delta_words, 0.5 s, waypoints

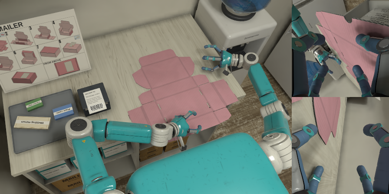R 324 989 848, -96 15 22, 6 -69 72, 92, tips 0 -53 124, 53 0 124, 0 52 124, -53 0 123. L 219 988 483, 69 52 50, -22 81 -54, 66, tips 0 40 123, 39 0 123, 0 -39 123, -40 0 123. Base. Camera 1901, 2 85 52, 100 -2 0

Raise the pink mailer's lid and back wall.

R left 17 near 3 ccw 3 open 1t500500500i500500500m500500500r500500500 L right 1 down 31 away 1 ccw 1 open 1t500500500i500500500m500500500r500500500 B500500500
